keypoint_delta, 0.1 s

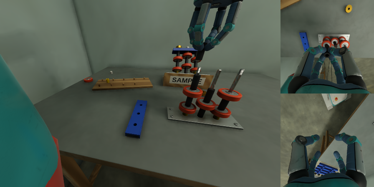R 398 -3 -87, 0 100 0, 42 0 91, 57, tips 0 -35 123, 35 0 123, 0 35 123, -35 0 123. L 156 12 260, -1 100 0, 83 1 56, 9, tips 0 11 122, 12 0 122, 0 -11 122, -11 0 122. Base. Head 44 30. Camera 215, 0 50 87, 100 0 0

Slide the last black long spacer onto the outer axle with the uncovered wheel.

R500500500498500496502500504t500500500i500500500m500500500r500500500 L545493471493499495509499505t500489493i483500489m500517490r518500489 B500500500
